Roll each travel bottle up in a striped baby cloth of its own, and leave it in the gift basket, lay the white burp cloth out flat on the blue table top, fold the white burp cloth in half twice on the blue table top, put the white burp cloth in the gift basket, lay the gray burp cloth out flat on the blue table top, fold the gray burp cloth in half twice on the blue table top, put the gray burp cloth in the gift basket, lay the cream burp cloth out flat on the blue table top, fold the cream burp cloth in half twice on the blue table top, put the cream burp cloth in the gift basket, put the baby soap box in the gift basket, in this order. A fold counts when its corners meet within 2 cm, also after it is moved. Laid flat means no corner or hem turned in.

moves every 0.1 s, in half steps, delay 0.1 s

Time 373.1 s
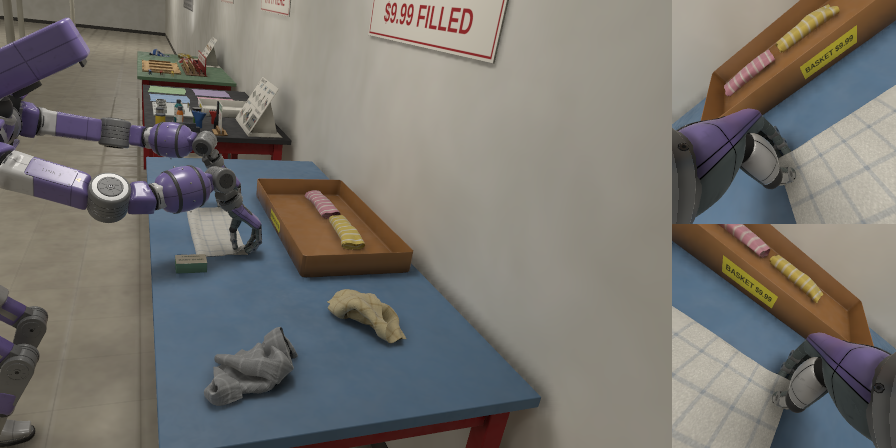C521 R454661602487599495593514535018t515530624i521563625m504564625r487564622e381614547 L425661680487599495407486465018t515470624i521436626m504437625r487436622e334609672

R516502508503500491500 L517500506503500491500
R515502506503500493500 L513500505503500491500
L507500505
R504500501501500498500 L504502501
R500500500
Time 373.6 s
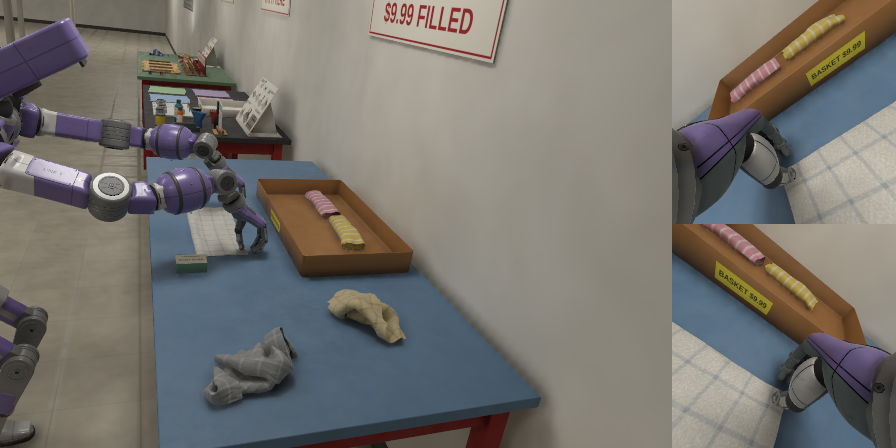C521 R458661604493600497593507535018t515530624i521563625m504564625r487564622e381614548 L429661682493600497407493465018t515470624i521436626m504437625r487436622e334609671

hold
hold
hold
hold
R500490500501500498500i500501500r500501500 L500490500501500498500t500501500i500499500m500499500r500499500
R499480502502500494500t500498500i500503500m500502500r500502500 L501478498501502496500t500503500i500497500m500497500r500497500e491488514
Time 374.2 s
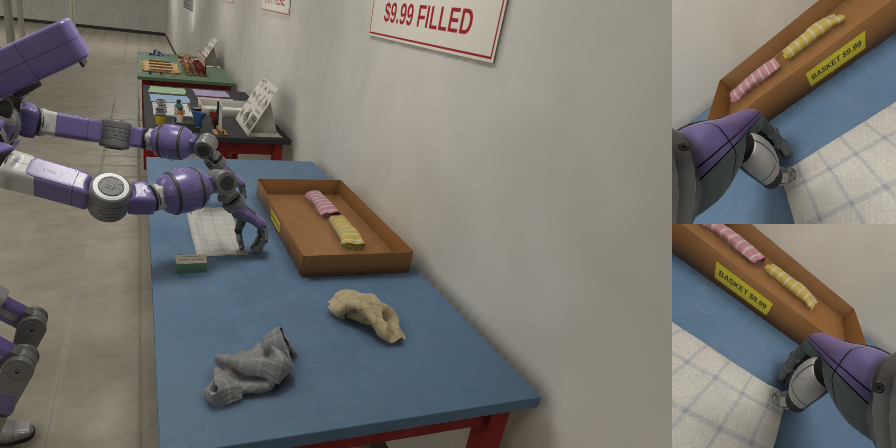C521 R458660604494600498593506536018t515530624i521563625m504564625r487564622e381614547 L429660682494600497407494465019t515470624i521436626m504436625r487436622e334609672

R497466501503498491500r500502500 L501466496503506493500t500504500i500497500m500496500r500496500
R494462500504498489500t500498500m500502500r500502500e505496463 L503462493503508493500t500502500r500498500
R485458499507498488500t500497500i500502500m500502500r500503500e503502452 L504466484502514494500t500506500i500494500m500494500r500494500
R471462498507496486500m500502500 L501474475501518496500t500502500i500498500m500498500r500498500
R454468491509494486500t500497500i500503500m500503500r500503500 L497480467501522498500t500507500i500493500m500494500r500493500
